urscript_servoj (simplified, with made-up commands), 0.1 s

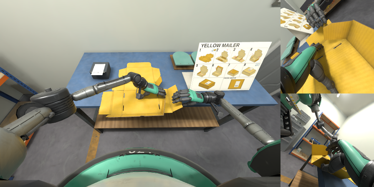R joints 16 44 -27 66 140 -90 -113, 381 -217 56, 0 79 -61, -1 61 79, 52, tips 15 15 124, 21 82 125, 4 82 125, -12 83 122, -27 85 109. L joints 57 16 -80 71 83 -47 -44, 455 -81 -4, 1 -2 -100, -7 100 -2, 96, tips 15 37 105, 21 -129 107, 4 -132 107, -13 -131 104, -30 -124 84. Torso joints 318. Base. Head -1 52. Camera 96 0 564, 58 -1 -82, -1 -100 0
right: servoj([0.2866, 0.7700, -0.4665, 1.1472, 2.4370, -1.5628, -1.9645])
right: rq_move(118)
right: set_thumb([0.015, 0.015, 0.124])
right: set_index([0.021, 0.082, 0.125])
right: set_middle([0.004, 0.082, 0.125])
right: set_ring([-0.012, 0.083, 0.122])
right: set_little([-0.027, 0.085, 0.109])
left: servoj([0.9946, 0.2807, -1.4032, 1.2352, 1.4463, -0.8151, -0.7596])
left: rq_move(0)
left: set_thumb([0.015, 0.037, 0.105])
left: set_index([0.021, -0.129, 0.107])
left: set_middle([0.004, -0.132, 0.107])
left: set_ring([-0.013, -0.131, 0.104])
left: set_little([-0.030, -0.124, 0.084])
set_torso([0.318])
set_base([0.000, 0.000, 0.0000])
set_head([-0.0105, 0.9025])

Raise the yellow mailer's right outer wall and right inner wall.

right: servoj([0.2976, 0.7660, -0.4705, 1.1324, 2.4293, -1.5683, -1.9654])
right: rq_move(111)
right: set_thumb([0.015, 0.012, 0.124])
right: set_index([0.022, 0.082, 0.125])
left: servoj([0.9808, 0.2677, -1.4050, 1.1998, 1.4576, -0.8115, -0.7882])
left: set_thumb([0.013, 0.032, 0.109])
left: set_middle([0.003, -0.123, 0.112])
left: set_ring([-0.013, -0.130, 0.104])
left: set_little([-0.031, -0.125, 0.083])
set_base([0.000, 0.000, -0.0004])
